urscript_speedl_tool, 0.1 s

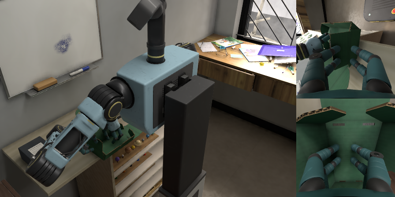R -193 998 1133, 0 100 1, 74 1 -67, 26, tips 19 -22 130, 19 20 130, -19 20 130, -19 -20 130. L -280 921 1005, 47 71 53, -47 71 -53, 24, tips 18 20 131, 19 -20 131, -19 -21 131, -19 20 131. Base. Camera 1865, 0 55 84, 100 0 0

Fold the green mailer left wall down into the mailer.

speedl(in_tool([0.000, 0.000, 0.000, 0.00, 0.00, 0.00]), a=5) # right
rq_move(187) # right
set_thumb([0.000, 0.000, 0.000]) # right
set_index([0.000, 0.000, 0.000]) # right
set_middle([0.000, 0.000, 0.000]) # right
set_ring([0.000, 0.000, 0.000]) # right
speedl(in_tool([-0.003, 0.016, -0.023, -0.08, -0.01, 0.00]), a=5) # left
rq_move(200) # left
set_thumb([0.000, 0.000, 0.000]) # left
set_index([0.000, 0.000, 0.000]) # left
set_middle([0.000, 0.011, -0.002]) # left
set_ring([0.000, 0.000, 0.000]) # left
set_base([0.000, 0.000, 0.00])
